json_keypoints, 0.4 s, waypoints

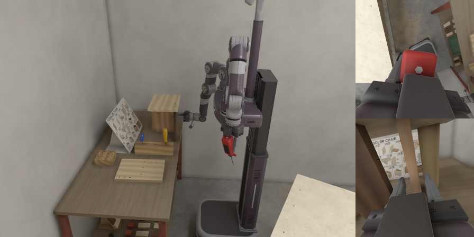R 434 -391 908, 100 -1 0, -1 -100 1, 46. L 88 469 1188, 1 1 -100, 77 -64 0, 46. Base. Camera 244 1613 1908, 7 -89 -45, -100 -8 0
{"right": {"points": [314.1, -389.8, 908.4, 434.4, -357.9, 907.8, 433.8, -424.1, 908.6]}, "left": {"points": [87.1, 468.5, 1308.4, 113.1, 448.6, 1188.4, 62.4, 490.4, 1188.5]}, "base": [0.0, 0.0, 0.000]}

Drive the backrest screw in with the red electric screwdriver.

{"right": {"points": [361.1, -390.0, 909.0, 481.4, -358.2, 908.2, 480.7, -424.5, 909.0]}, "left": {"points": [87.2, 468.2, 1309.4, 109.5, 451.7, 1189.3, 66.5, 487.2, 1189.4]}, "base": [0.1, 0.2, 0.000]}
